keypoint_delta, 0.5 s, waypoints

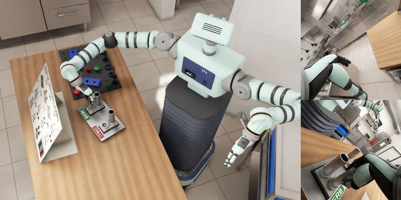R -237 1430 1032, 12 99 -12, 78 -17 -60, 22, tips 13 19 105, 19 54 106, 3 54 107. L 406 1178 596, 0 100 0, 62 0 79, 81, tips 13 10 103, 18 -89 104, 3 -90 105. Base. Camera 1544, 5 81 59, 100 -6 0

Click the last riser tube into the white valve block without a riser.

R498451504473505521526494479t500484500i499520500m501520498 L499500500
